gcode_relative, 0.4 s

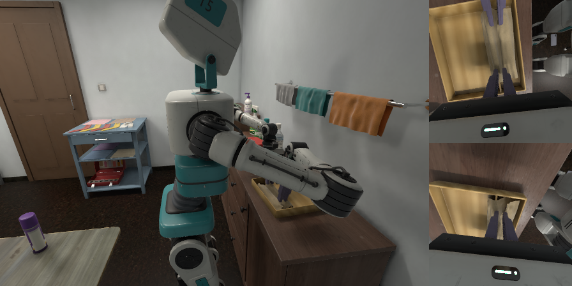R 386 -32 51, -1 25 -97, -100 -5 -1, 13. L 387 109 52, -2 -24 -97, -100 -5 3, 13. Base. Camera -10 -725 588, 14 93 -35, 99 -15 -2

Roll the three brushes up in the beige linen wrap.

T1 G91 G1 X28.6 Y0.3 Z5.5 A0.2 B9.6 C2.6 S34.1
T2 G91 G1 X21.3 Y1.0 Z4.6 A0.2 B9.6 C-2.3 S33.7
